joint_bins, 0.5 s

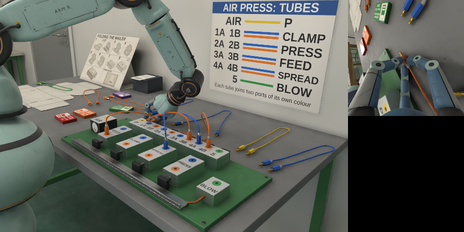R joints 30 59 86 47 68 26, 461 -106 2, 1 73 -68, -1 -68 -73, 11, tips 0 -15 147, 12 3 145, -12 3 145. Torso joints 292. Base. Camera -382 -778 406, 78 52 -34, 55 -83 0

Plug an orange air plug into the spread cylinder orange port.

128 120 132 127 131 131 16 128 128 128 128 128 128 128 128 128 128 128 128 128
